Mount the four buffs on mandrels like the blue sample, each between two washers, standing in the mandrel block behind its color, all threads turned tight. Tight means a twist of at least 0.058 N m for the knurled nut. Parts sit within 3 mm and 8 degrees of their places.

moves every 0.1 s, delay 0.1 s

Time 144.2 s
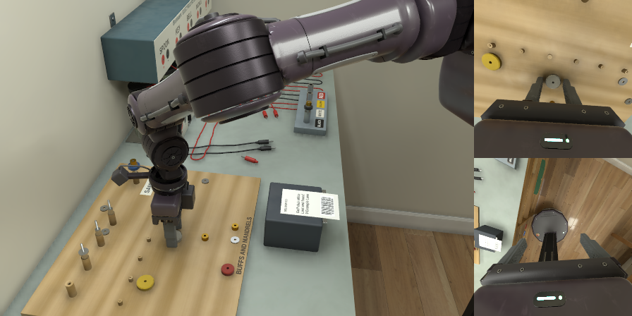C535 R611576464500600500595500530110e680469458 L466651400500600500506500600041e495537347

hold
L502500499500500500460
hold
hold
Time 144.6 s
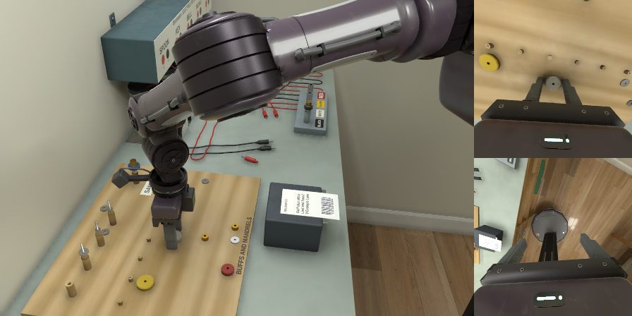C535 R611576464500600500595500530110e680469458 L466651400500600500506500600041e495537348

hold
hold
hold
L501500499
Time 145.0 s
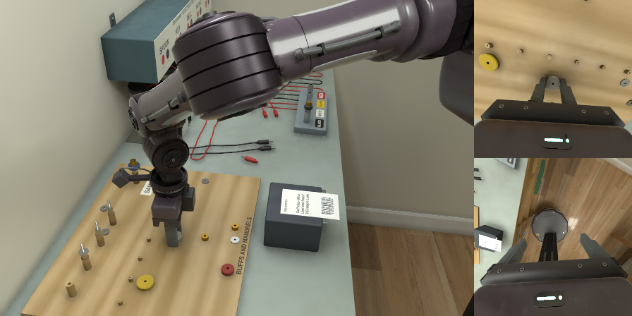C535 R611576464500600500595500530110e680469458 L466651400500600500506500600028e495537348

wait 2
L501494499
L500487499
L497479497500497500500e506503491
L490473494500494500500
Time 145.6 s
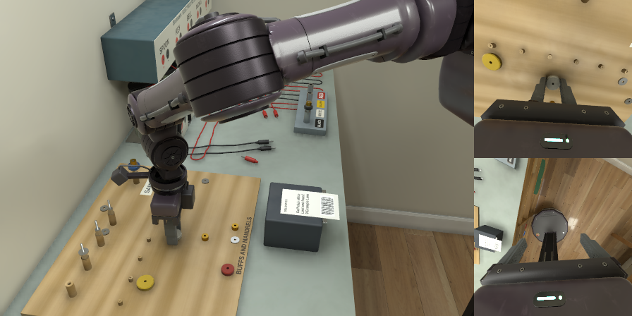C535 R611576464500600500595500530110e680469458 L466648400500600500505500600028e497537345

L476472487500490500500
L462474480500487500500
L454479477500485500500
L452484476500485500500e493500511
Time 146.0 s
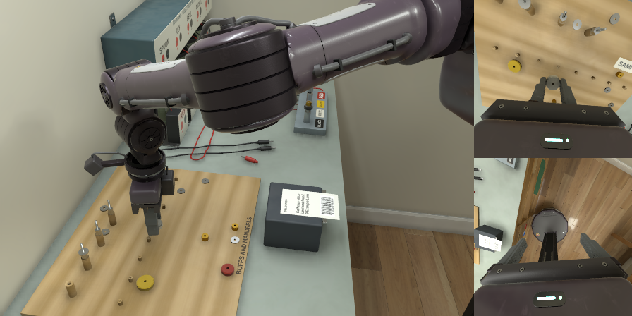C535 R611576464500600500595500530110e680469458 L455637394500600500491500600028e498537343

L456488478500486501500e490501514
L463492480499488501500e490499517
L470496484499491501500e489499519
L477500488500493501500
